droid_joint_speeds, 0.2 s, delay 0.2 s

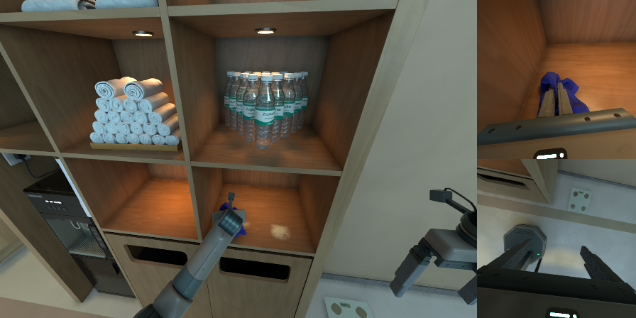R joints -22 115 20 138 -77 71 -125, 382 -385 1074, 0 0 -100, 0 -100 0, 128. L joints 28 4 -31 95 -17 -77 42, 764 118 876, 78 15 -60, 20 -98 1, 8. Torso joints 756. Base. Head 6 29. Camera 143 6 1508, 87 9 -48, 10 -99 0

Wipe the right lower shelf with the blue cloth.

[0.00, 0.00, 0.00, 0.00, 0.00, 0.00, 0.00, 0.00, -0.08, 0.02, -0.01, 0.14, -0.03, -0.07, 0.00, 0.97, 0.000, 0.000, 0.000, 0.00, 0.00, 0.00]
